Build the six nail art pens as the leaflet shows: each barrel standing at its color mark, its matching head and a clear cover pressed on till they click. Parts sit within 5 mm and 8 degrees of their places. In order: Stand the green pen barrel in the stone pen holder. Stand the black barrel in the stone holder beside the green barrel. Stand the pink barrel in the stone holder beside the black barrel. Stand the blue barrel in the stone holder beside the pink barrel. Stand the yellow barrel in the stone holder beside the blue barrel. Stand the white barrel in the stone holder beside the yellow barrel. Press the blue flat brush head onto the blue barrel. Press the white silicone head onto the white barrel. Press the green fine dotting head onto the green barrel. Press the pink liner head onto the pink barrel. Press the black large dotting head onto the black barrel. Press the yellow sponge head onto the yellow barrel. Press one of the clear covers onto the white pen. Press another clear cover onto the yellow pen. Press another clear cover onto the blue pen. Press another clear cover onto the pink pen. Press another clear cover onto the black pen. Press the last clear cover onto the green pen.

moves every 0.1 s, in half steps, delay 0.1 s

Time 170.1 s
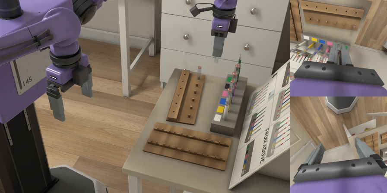C539 R456661432500600500553500585094e393608377 L560678517496599491531510595012e501620580

L587476467490506502500
L565496476492504500500
L534502487
hold
hold
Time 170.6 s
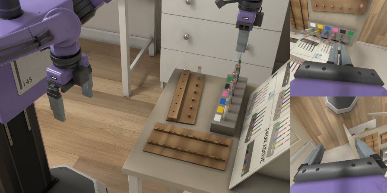C539 R456662432500600500553500585094e393608377 L576672511494599484535517592012e508617565

hold
L498512500
L498524500
L498534504e504516510
L500536506e506518510
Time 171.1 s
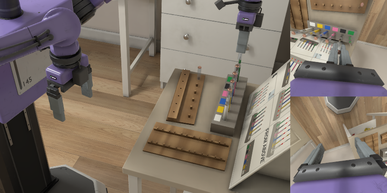C539 R456661432500600500553500585094e393608377 L575674511494599484535517592012e508618565

L500532504
L500528500
L500518500
hold
hold
